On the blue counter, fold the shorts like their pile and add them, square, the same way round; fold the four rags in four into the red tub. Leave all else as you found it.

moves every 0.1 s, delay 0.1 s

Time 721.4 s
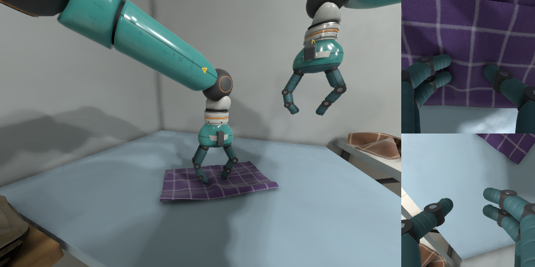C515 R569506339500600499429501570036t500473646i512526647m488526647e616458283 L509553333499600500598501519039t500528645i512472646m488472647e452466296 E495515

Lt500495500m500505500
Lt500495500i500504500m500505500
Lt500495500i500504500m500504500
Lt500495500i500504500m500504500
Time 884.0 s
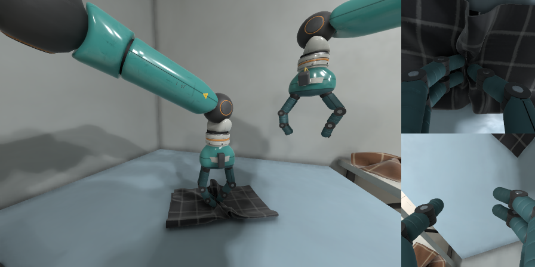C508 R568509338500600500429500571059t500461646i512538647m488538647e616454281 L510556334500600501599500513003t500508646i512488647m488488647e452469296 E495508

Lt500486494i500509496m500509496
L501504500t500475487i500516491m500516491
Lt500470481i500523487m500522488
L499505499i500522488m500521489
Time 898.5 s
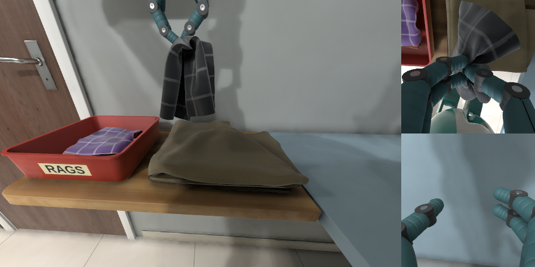C524 R619505276500600500483500599059t500461646i512538647m488538647e624450202 L489490322500600500600500495000t500504644i512492646m488491645e416431315 E530525

L476501504
L476502504
L476502504
L476501505500499500500
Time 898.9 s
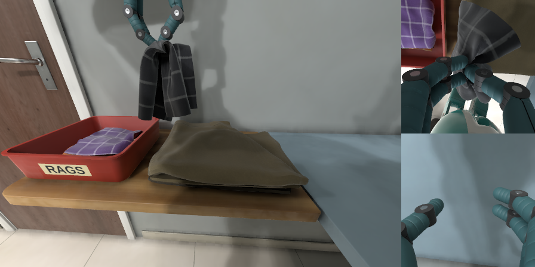C524 R618506276500600500483500599059t500461646i512538647m488538647e624450202 L478491324500600500600500495000t500504644i512492646m488491645e406433311 E530525

L476501505
L476502504
L476502504
L477505504
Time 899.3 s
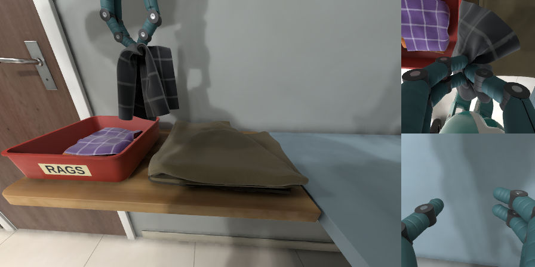C524 R619506276500600500483500599059t500461646i512538647m488538647e624450202 L468492326500600500600500496000t500504644i512492646m488491645e397437307 E530525

L478508503500500499500
L478510502500500498500
L478510502501500498500
L478511503500500498500
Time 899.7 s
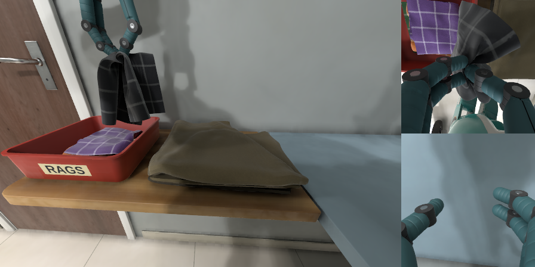C524 R618506276500600500483500599059t500461646i512538647m488538647e624450202 L458495327502600500600498496000t500504644i512492646m488491645e388441301 E530525

L479510503500500498500
L482508502
L487506501500500499500
L494503501
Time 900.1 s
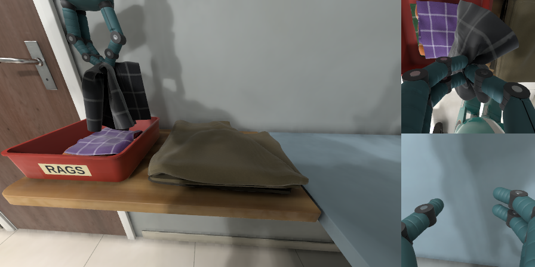C524 R618506276500600500483500599059t500461646i512538647m488538647e624450202 L449499328505600500600495496000t500504644i512492646m488491645e381445294 E530525

hold
hold
hold
hold
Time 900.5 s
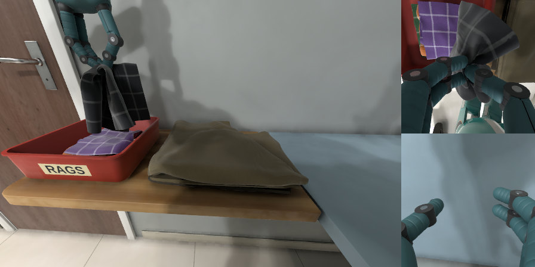C524 R619506276500600500483500599059t500461646i512538647m488538647e624450202 L448500328505600500600495496000t500504644i512492646m488491645e380446292 E530525

hold
hold
hold
hold
